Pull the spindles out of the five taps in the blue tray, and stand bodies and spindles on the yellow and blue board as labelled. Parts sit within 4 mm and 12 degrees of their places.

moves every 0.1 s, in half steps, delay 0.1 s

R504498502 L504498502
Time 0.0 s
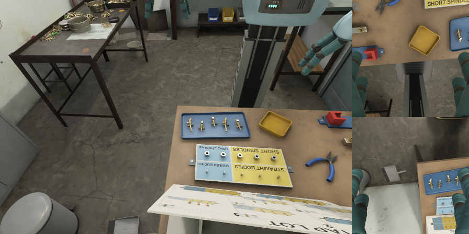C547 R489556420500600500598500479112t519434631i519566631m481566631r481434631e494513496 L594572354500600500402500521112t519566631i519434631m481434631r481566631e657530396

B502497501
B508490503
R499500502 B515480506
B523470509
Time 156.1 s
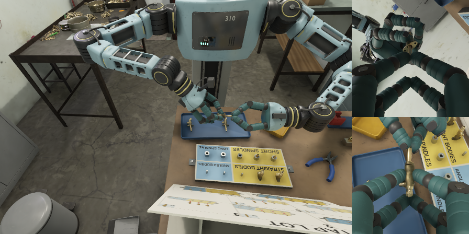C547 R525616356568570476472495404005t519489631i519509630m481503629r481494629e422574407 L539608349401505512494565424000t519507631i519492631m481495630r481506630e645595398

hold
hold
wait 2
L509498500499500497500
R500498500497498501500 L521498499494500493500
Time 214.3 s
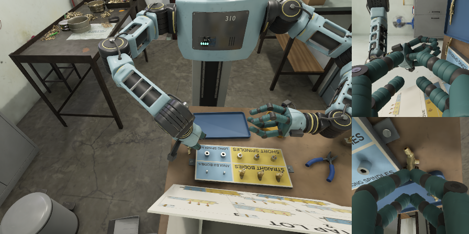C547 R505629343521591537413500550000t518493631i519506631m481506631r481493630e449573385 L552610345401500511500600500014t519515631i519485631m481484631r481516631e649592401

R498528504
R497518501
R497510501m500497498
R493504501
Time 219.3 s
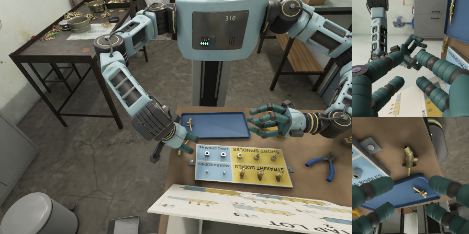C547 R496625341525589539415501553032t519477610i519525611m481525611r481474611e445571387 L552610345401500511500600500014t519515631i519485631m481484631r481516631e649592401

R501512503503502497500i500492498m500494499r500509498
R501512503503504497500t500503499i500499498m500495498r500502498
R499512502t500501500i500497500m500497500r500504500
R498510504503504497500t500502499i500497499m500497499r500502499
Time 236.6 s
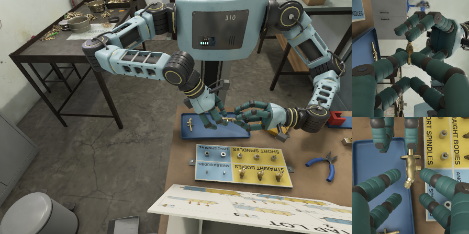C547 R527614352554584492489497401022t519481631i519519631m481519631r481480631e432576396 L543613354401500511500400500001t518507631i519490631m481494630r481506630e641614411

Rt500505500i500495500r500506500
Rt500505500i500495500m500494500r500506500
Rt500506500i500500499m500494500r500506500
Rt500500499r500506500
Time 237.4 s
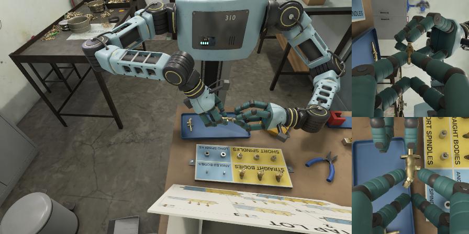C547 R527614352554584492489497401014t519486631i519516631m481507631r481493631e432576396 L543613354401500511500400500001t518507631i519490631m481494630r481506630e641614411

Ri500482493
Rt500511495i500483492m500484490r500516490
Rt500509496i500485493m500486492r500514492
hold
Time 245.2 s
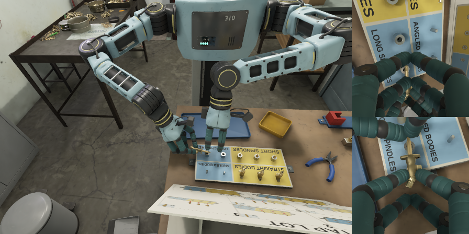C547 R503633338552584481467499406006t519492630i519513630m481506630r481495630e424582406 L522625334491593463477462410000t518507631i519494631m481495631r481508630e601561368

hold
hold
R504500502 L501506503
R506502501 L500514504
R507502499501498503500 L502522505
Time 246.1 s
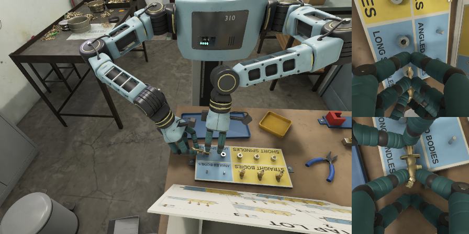C547 R504634337551584482468499405006t519492630i519513630m481506630r481495630e425582404 L522628334491593464477463410000t518507631i519493631m481495630r481508630e601562368

R501500503 L502510505
L503508508
L503508508
L504512506
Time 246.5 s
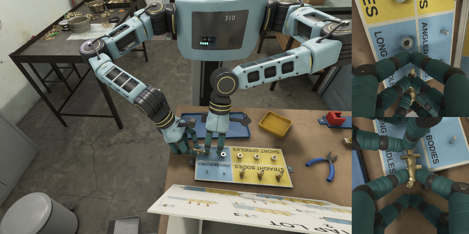C547 R504634338551584482468499405006t519492630i519513630m481506630r481495630e425582405 L522630334491593464477462410000t518507631i519493631m481495630r481508630e601563368

L503516503
L503522503
R502500501 L503526503m500503499r500495499
L503530503m500503499
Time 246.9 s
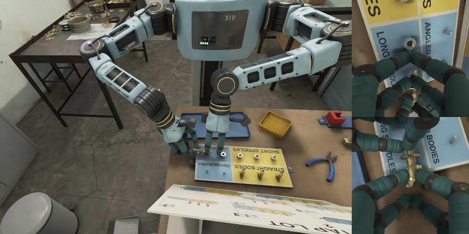C547 R504634338551584482468499405006t519492630i519513630m481506630r481495630e425582405 L522631335490592463478462410000t518507631i519493631m481495630r481509630e601563368

L504532502
Lr500493499
Rt500511495i500480490m500483490r500518490 Lm500503499
Rt500513494i500476488m500479488r500521488 L502530501
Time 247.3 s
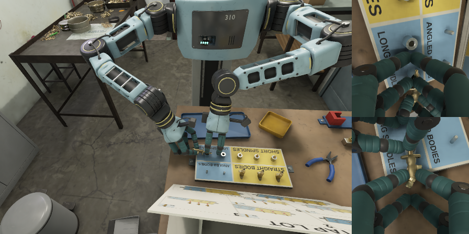C547 R504634338551584482467499405006t518492630i519513630m481506630r481495630e425582404 L522632335489592462478460411000t518507631i519493631m481497630r481511629e602564368

Rt500515492i500473485m500476485r500524484
Rt500517491i500470482m500473482r500527482
Rt500519489i500468479m500471479r500530478
Rt500520488i500466478m500469477r500531477
hold
Lr500492500
hold
Lm500503499
L504530502
L502532501
R498498499
R497498501
R493498501 Lr500491501
R488498503
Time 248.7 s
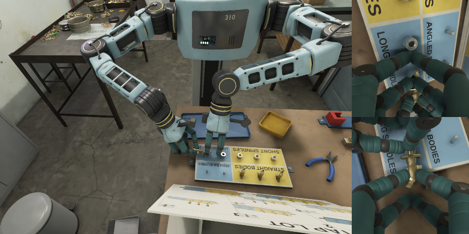C547 R504634338551584482467499405004t518492629i519513630m481505629r481495630e425582404 L522632335488592462479460411000t518507631i519493631m481497630r481511628e602564368

R483498503 L504532502
R480498504
Lm500503499
hold
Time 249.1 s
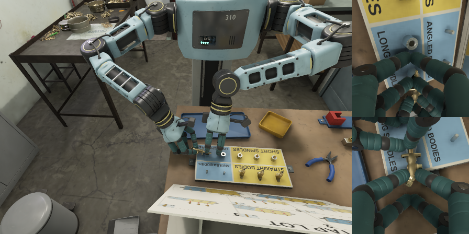C547 R503634338551584482468499405004t519492629i519513630m481505629r481495630e425582405 L522632335487592462479460411000t518507631i519493631m481497630r481511629e602564368

Lt500499499
Rt500515493i500473484m500476484r500524484
Rt500509497i499481491m500484491r500516491
Rt500507498i499484493m500487493r500514493
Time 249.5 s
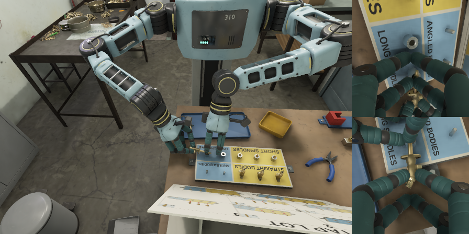C547 R501634339551584482468499405004t518492630i519513630m481505630r481495630e424582406 L522632335488592462479460411000t518507630i519494630m481497630r481511629e602564368

Rt500508497
Rt500509496m500486493
Lt500498499
hold
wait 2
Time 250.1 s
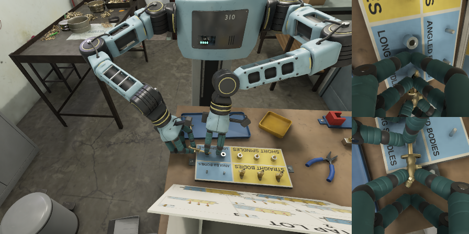C547 R501634339551584482468499405005t518491631i519512630m481506630r481495630e424582406 L522632335488592462479460411000t518507630i519494630m481497630r481511629e602564368

R500502496
R501504494
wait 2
R500502496
hold
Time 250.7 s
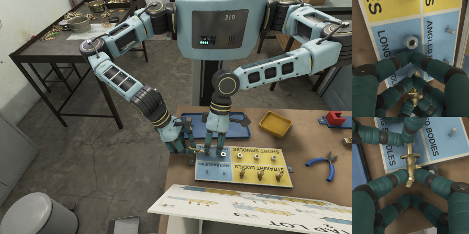C547 R501634338551584482468499405005t518491630i519512630m481506630r481495630e424582406 L522632335488592462479460411000t518507630i519494630m481497630r481511629e602564368

hold
R504502495t501511495i499483492m500484491r500516491
R507502494t501514494i499480490m500481489r500519489
R511502494t501516492i499476487m500477486r500523486
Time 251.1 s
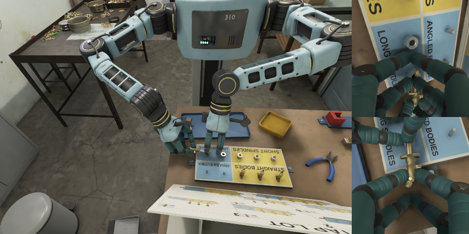C547 R501634338551584482468499405005t518491630i519512630m481506630r481495630e424582406 L522632335488592462479460411000t518507630i519494630m481497630r481511629e602564368

R512502492t500518490i499473484m500474483r500526483 Lr500491500
R510502493t500520489i499470482m500472481r500528480 L505532498
Rt500522487i499467479m500469477r500531477 L505528498
Ri499467479 L505520498
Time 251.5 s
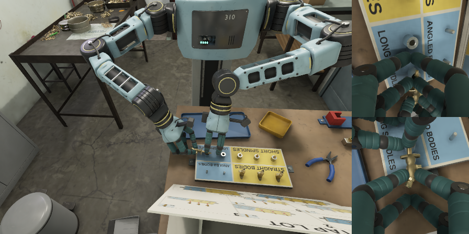C547 R503634338551584482468499405004t519492630i519512630m481505630r481495630e425582405 L522632335488592462479460411000t518507630i519494630m481497630r481511629e602564368

R502500496i499467478 L505510498
Rt500521488i499467479 L504500500
L504490500
L504484500t500501500i500500499m500500499r500495499
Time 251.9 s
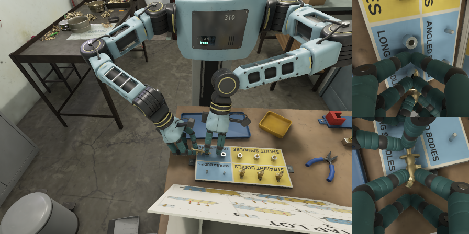C547 R503634338551584482468499405004t518492630i519512630m481505629r481495630e425582405 L522631335489592463478461411000t518507630i519494630m481497630r481510630e602564368

L504476502t500507501i500493500m500493500r500501500
R501496503 L503468503t500510501i500489501m500489501r500505500e497476503
R502492505t500519490i499470482m500472481r500528481 L503462503r500506500e503476503
R501484503t500513494i499478489m500480488r500520488 L506458501502496505500i500494501
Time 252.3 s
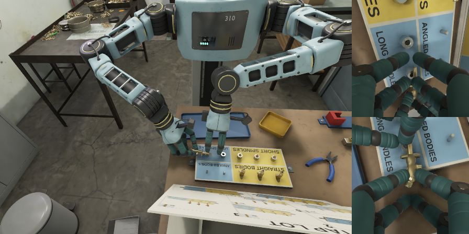C547 R503634337551584482468499405004t518492630i519512630m481505629r481495630e425582405 L522628335490593464478462410007t518512631i519489630m481492630r481510631e601562368

R501478503499500497500t500508497i499485493m500487493r500514493 L512456499504488515500t500501500i500498500m500497500
R503466503498500490500i499485493 L521458497513470539500
R507458508496500485500i499485493m500486493 L534458494519450564500t500499500
R518458519494500480500t501510496i499485493 L541460493530436582500i500501500
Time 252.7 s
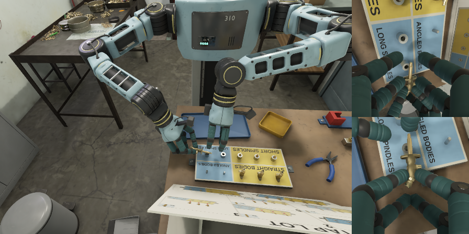C547 R503631337552583481467499405005t518491630i519513630m481506630r481495630e424581405 L523622335486593465485463408017t518517631i519484631m481485631r481515631e605560369

R529464529495500478500i499485493 L545462494539430591500
R537472539493500477500i499485493 L547468504549430593500t500499500
R540478543493500477500t500511495i499483492m500484491r500516491 L549474514559432591500i500501500e622554565
R543480544494498475500i499483492 L548480525567438588500
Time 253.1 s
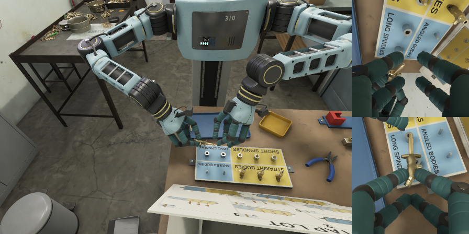C547 R507625341561576479467500406005t519491631i519513630m481506630r481495630e421582409 L529616334456585471531484406015t518516631i519484631m481485631r481515631e625566375

R543480544496498476500i499483492 L547484531574442587500
R543478544495498478500t500510495i499485493m500486492r500514492 L547486533582448584500
R543478544495500482500i499485493 L548488533590454581500
R545478545497500488500i499485493 L546488534596462578500
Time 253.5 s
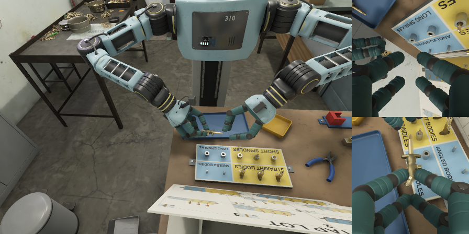C547 R513622347570568477468501405005t519491630i519513630m481506630r481495630e419583413 L535613339428567481555538426014t518515631i519485631m481485631r481515631e642574387

R543480544t500509496i499485493m500486493 L546490534598468574500
R541480541i499484493e504490491 L541490530595476566500
R534482536 L537492526584484557500
R523488526 L523492517558492540500
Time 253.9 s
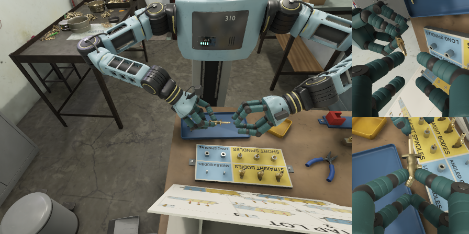C547 R520618354573564476467501405005t519491630i519513630m481506630r481495630e419583413 L542610344409540493540586469014t518515631i519485631m481485631r481515631e650582398

R513494515
hold
L501500503
L501500503502500501500
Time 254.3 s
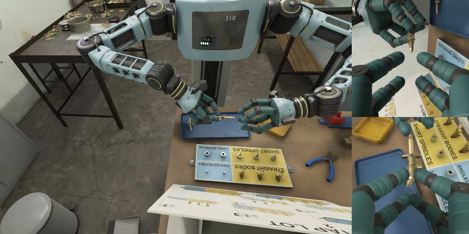C547 R523617356573563476468502405005t519491630i519513630m481506630r481495630e419582413 L545609346403525498525596493014t518515631i519485631m481485631r481515631e651585401

L501500503
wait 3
R498498504
R499498506 L497500503
R498496508
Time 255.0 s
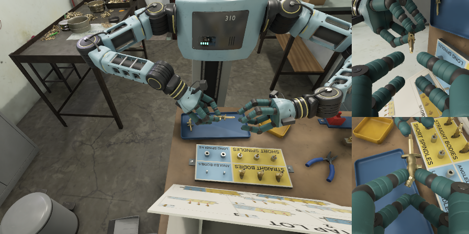C547 R523617357574563476468502405005t519491630i519513630m481506630r481495630e419582412 L545609346403525498525597494014t518515631i519485631m481485631r481515631e652585401

R499498506
hold
hold
L490502502500506500500
L479506501500512500500
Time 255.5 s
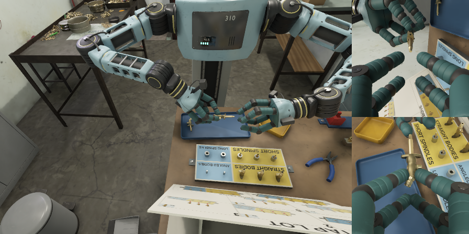C547 R523617357574563476468502405005t519491630i519513630m481506630r481495630e419582413 L544609346403525498525597494014t518515631i519485631m481485631r481515631e651585401

L471508502500512500500
L470508504500510500500
L472506507
L479504508
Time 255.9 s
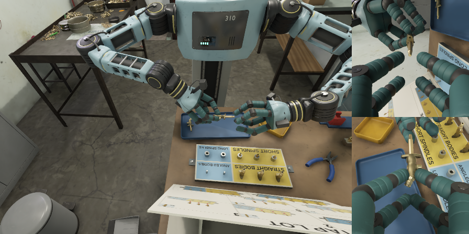C547 R523617357573563476468502405005t519491630i519513630m481506630r481495630e419582413 L541610346403525503524597493014t518515631i519485631m481485631r481515631e649587398

L486502507
hold
hold
hold
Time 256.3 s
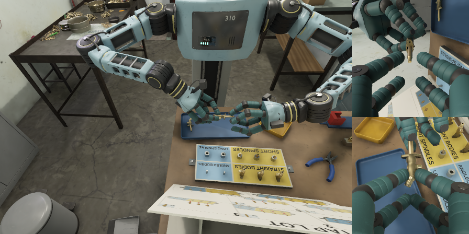C547 R523617357574563476468502405005t519491630i519513630m481506630r481495630e419582413 L538611347403525504524597492014t518515631i519485631m481485631r481515631e647588396

Lt500495500i500505500m500505500r500496500
hold
Lt500495500m500505500r500496500
Lt500495500i500505500m500505500r500496500
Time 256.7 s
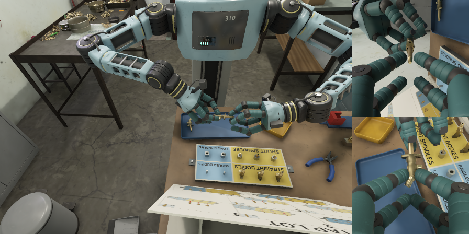C547 R523617357574563476468502405005t519491630i519513630m481506630r481495630e419582413 L538611347403525504524597492006t518511631i519489631m481489631r481512631e647588396

Lt500495500i500505500m500505500r500496500
Lt501500500i500501500m500505500r500496500
Li500500499m500504500r500496500
Lt500501499i500500499r500496500
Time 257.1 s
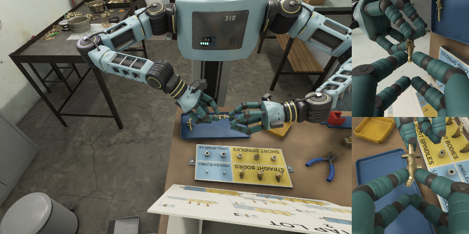C547 R523617357574563476468502405005t519491630i519513630m481506630r481495630e419582413 L538611347403525504524597492004t519509632i519490632m481493631r481508631e647588396

Lt500494498i500508497m500505497r500495498
Lt500490496i500513495m500510494r500490495
Lt500488496i500517493m500515492r500487493
Lm500514493
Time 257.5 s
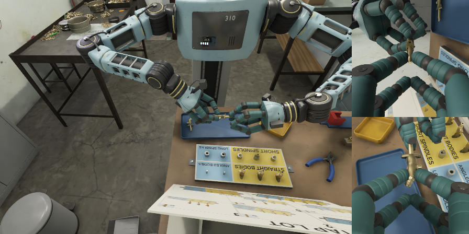C547 R523617357574563476468502405005t519491630i519513630m481506630r481495630e419582413 L538611347403525504524597492001t519508631i519491631m481495631r481506631e647588396

Lt500490496
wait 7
L502498501
L506498501
L514494498
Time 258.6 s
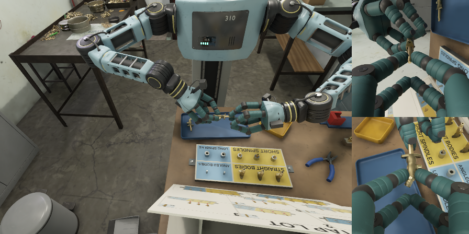C547 R523617357574563476468502405005t519491630i519513630m481506630r481495630e419582413 L538611347403525504524597492001t519508631i519491631m481495630r481506630e647588396

L521494497
Rt499510496i501485494 L523492493
L522494495
Ri501485493 L515494496
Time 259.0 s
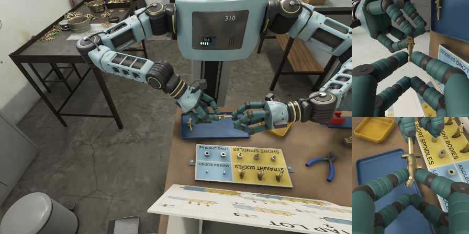C547 R523617357574563476468502405005t519491630i519513630m481506630r481495630e419582413 L541610346403525504524597492001t519508631i519491631m481495630r481506630e648587397

hold
hold
L501498503
hold
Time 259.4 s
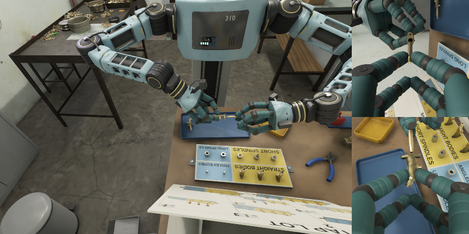C547 R523617357574563476468502405005t518491630i519513630m481506630r481495630e419582413 L542610346403525504524597492001t519508631i519491631m481495630r481506630e649587398

hold
B500496500
B500485500
B500472500
B500468500
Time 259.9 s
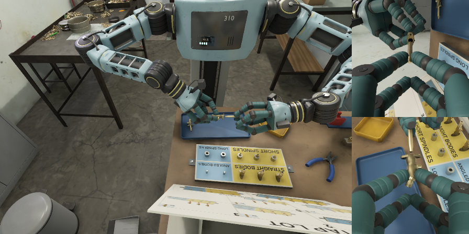C547 R521617357573564476468502405005t518491630i519513630m481506630r481495630e416582413 L540610346403524504524597492001t519508631i519491631m481495630r481506630e647587398

B500477500
hold
hold
hold
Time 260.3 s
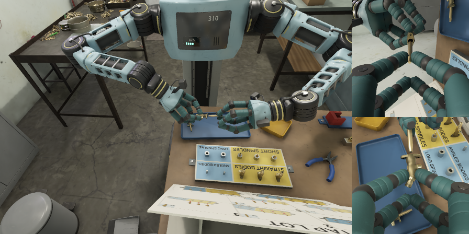C547 R510617358574563476468502405005t518491630i519513630m481506630r481495630e407582414 L529610347403525504525596492001t519508631i519491631m481495630r481506630e637587399

hold
hold
hold
hold
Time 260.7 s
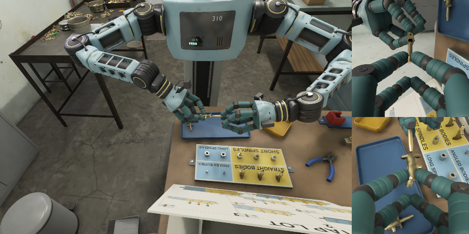C547 R512617358574563476468502405005t518491630i519513630m481506630r481495630e407582414 L531610347403525504524597492001t519508631i519491631m481495630r481506630e638587399

hold
L510496502496502498500
R502498501503502499500 L517494501492504494500
R504494495516512494500 L528490497473510483500
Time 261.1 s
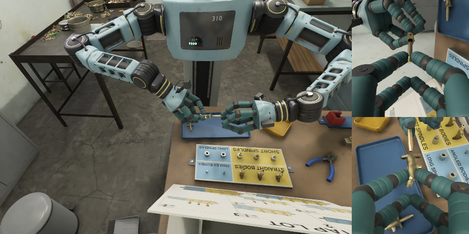C547 R512617358574563476468502405005t518491630i519513630m481506630r481495630e407582414 L532610347403525505525597491001t519508631i519491631m481495630r481506630e637586399

R510490487535526487500 L538488494454518470500
R522484473563548478500 L542490486438528458500
R531478462588568472500t501511494i500483492m500484491r500516491 L542494476428536451500
R536474455604580467500t501513493i500479490m500481489r500519489 L539498468424544445500
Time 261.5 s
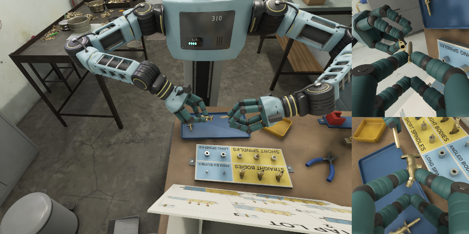C547 R514615356574563478454524414005t518491630i519513630m481506630r481495630e409582412 L537609346409541506537587466001t519508631i519491631m481495630r481506631e639583400

R540472452613586466500t501515492i500476487m500477486r500522486 L536500461424550445500
R540470452617588466500t500517491i500473485m500474484r500525484e541488449 L534500461428558442500
R540470452618588469500t500519489i500470481m500472480r500528480e543482450 L534500461432564442500
R536472451618588469500t499521487i500467478m500469477r500531477 L534502461438568443500
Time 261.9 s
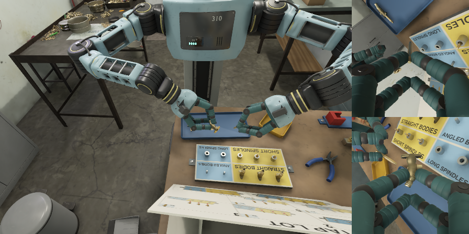C547 R520611348576562482436571471005t519492630i519513630m481505629r481495630e415582404 L543609340427568507542553426001t519508631i519491631m481495630r481506631e636578394

R534478450619588471500t500521488m500470478 L534502461443572443500
R528488445621588472500i500467479 L532502460449578443500
R522500442620586474500 L531502462457580445500
R516510437621586477500 L526502468467570452500
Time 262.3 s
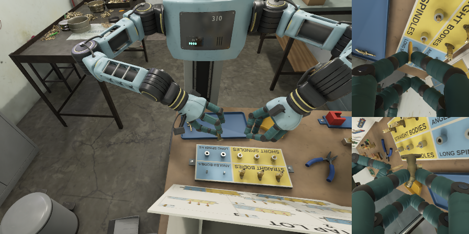C547 R525608340578561486452573548004t519493629i519513630m481505629r481495630e422579397 L550611333453588506518516403001t519508631i519491631m481495630r481506631e628574386

R512514435620584479500 L521502474476556460500
R512516437615580481500 L513500486484536473500
R512516437605572483500
R512518437578554488500 L502500501496508494500
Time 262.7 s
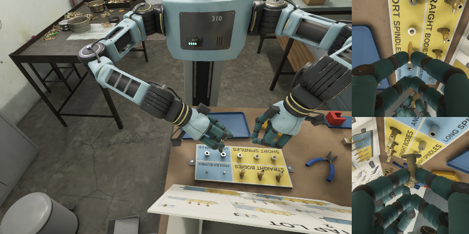C547 R528611329580560491491527596004t519493629i519513630m481505629r481495630e430579391 L553611329474596505491503400001t519508631i519491631m481495630r481506630e621570380

R512520437550536492500
R510522441
R510526450
R505534465
